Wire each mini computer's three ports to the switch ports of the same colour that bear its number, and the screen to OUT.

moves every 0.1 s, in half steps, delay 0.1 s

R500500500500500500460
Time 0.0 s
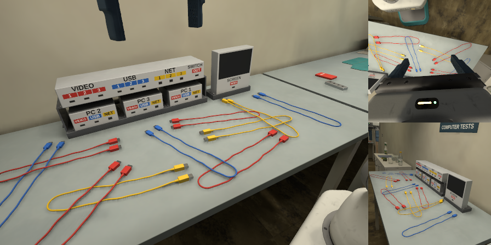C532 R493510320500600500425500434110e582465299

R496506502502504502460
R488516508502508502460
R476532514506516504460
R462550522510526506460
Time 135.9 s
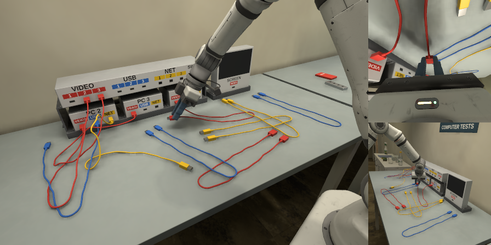C532 R487590407448585493513500401018e555484349

R426426494500532500500
R420428492500536502500
R418428492500538502500
R418430490500538502500
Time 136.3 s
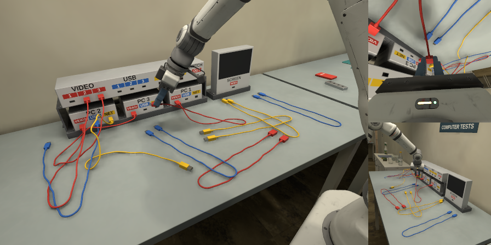C532 R472576406447585505490500400018e552480341

R418436486500538500500
R416444482500538500500
R418452474500540502500
R422464470500540502500
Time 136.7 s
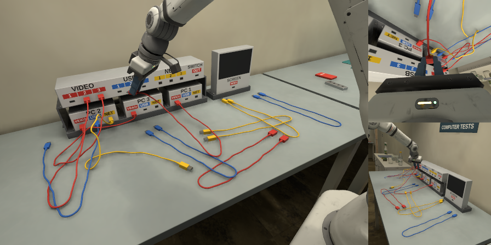C532 R455563403451585519465500406018e548479334

R428476462500540502500
R430486458500540502500
R432496450500540502500
R434504446500540500500
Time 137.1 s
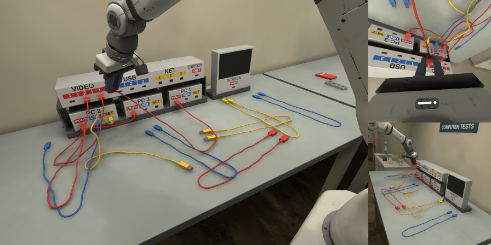C532 R440559396457584532441500419018e540480329

R438514442500540500500
R440520440500540500500
R438524440500540502500
R436526448500538502500
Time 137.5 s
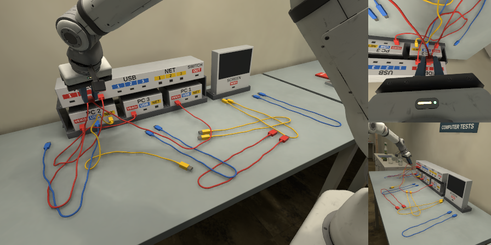C532 R427561384467584542421500439018e529485324

R438528476500532502500
R444528510500524500500
R456524536
R468518548
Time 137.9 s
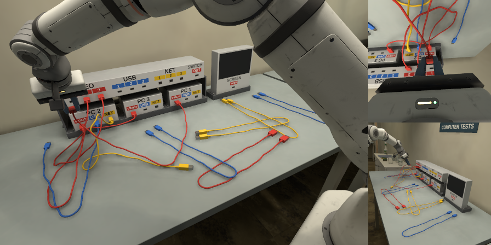C532 R415567382477584548410500456018e516496322

R478508546500500502500
R484502536
R490500522
R496498510
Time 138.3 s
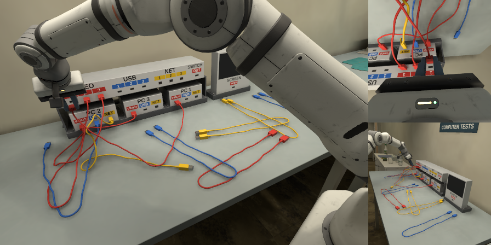C532 R411569390476584548410500456018e510504327

hold
hold
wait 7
R496498508
R492498518
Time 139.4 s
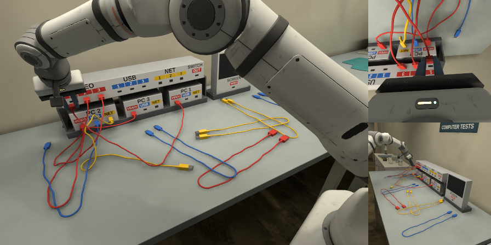C532 R411569391476584548410500456018e510505328

R490500524
R490500522
R490500518
R492500518502502502500
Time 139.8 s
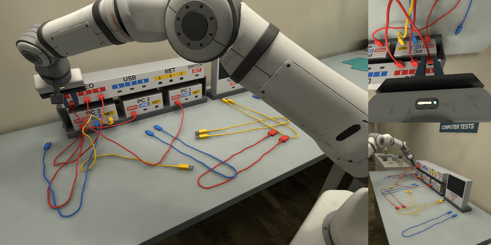C532 R409569394476584548410500456018e508509330

R492502518504502502500
R490502522506500502500
R488504526506500504500
R486504528508500504500
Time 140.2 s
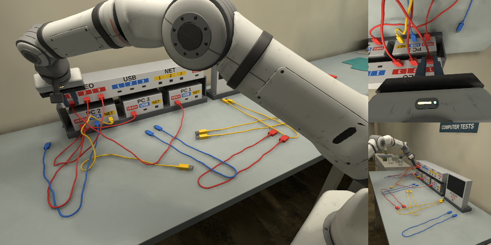C532 R408569396477584549410500457018e506512331

R490504524
R490504522
R494504518504500504500
R496502510500500502500
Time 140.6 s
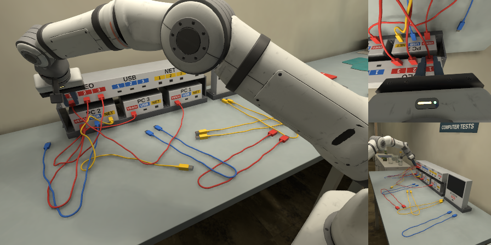C532 R407569397477583550410501457018e505513332

R500500504498500500500
R502498498
R502498498500500500500
hold
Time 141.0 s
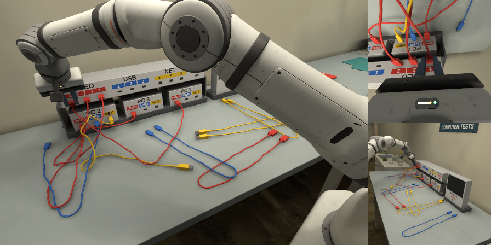C532 R407569397477584549410500457018e506512332

hold
R502498498498500500510
hold
hold
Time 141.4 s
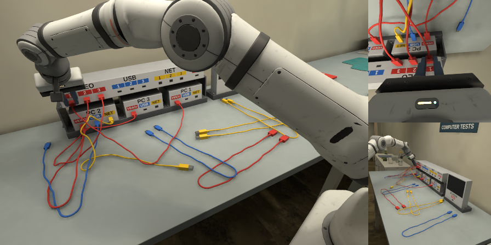C532 R407569397476584548410500457018e506512332

R502500498
R502498496
R506488488
R514472478
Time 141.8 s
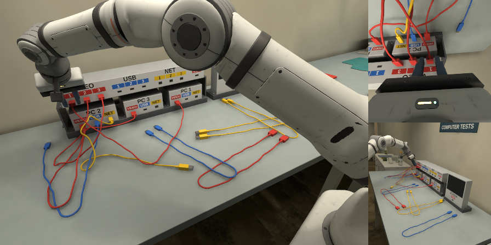C532 R408568397477585548410500457028e506512332

R528456468498500498500
R544450466492500494500
R566456478480500490500
R584472498472500484500
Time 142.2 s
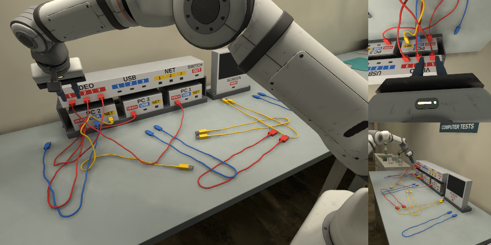C532 R414560390478587545410500457028e511504328

R596494522470500484500
R600514532474500486500
R600530538488502494500
R598540538504502502500
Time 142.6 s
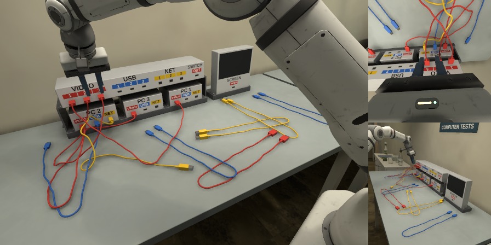C532 R433560394487595528410500457028e520496332

R592550536520502508500
R582556538528500512500
R558562540526500512500
R534564544518500510500
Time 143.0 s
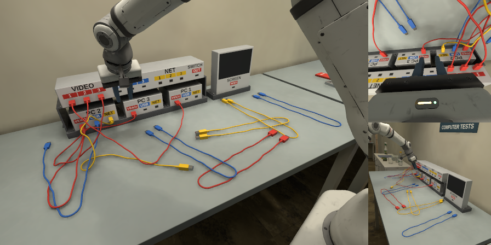C532 R451570402481589541410501457028e533485331

R510560546512500506500
R496552544
R488540536
R488528528
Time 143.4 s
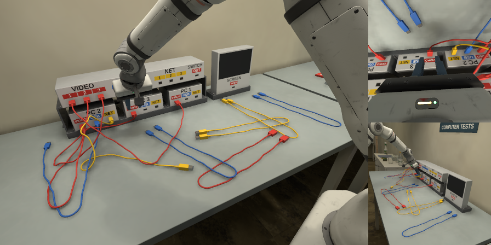C532 R453582410478585547410500457028e533487334

R494516516
R498506506
hold
hold
hold
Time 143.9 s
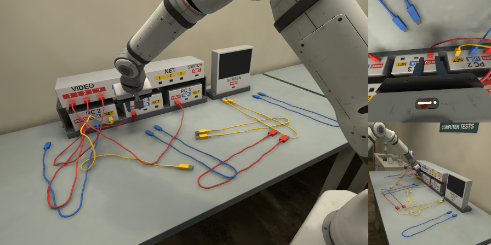C532 R452585413478585547410500457028e530490337

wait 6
R496508506
R494518510502500502500
R492526514
R494526514
R492524514
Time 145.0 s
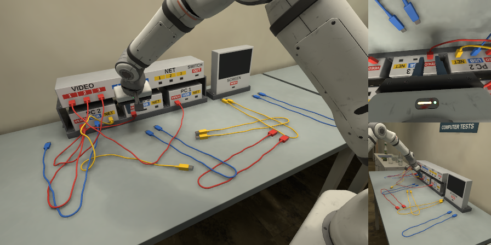C532 R451588415478585548410500457028e529492339

R494524512
R496514508
hold
hold
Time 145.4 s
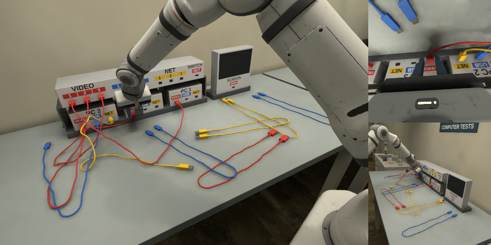C532 R449592417477585548410500457028e526495341

R500500500500500500472
hold
hold
hold
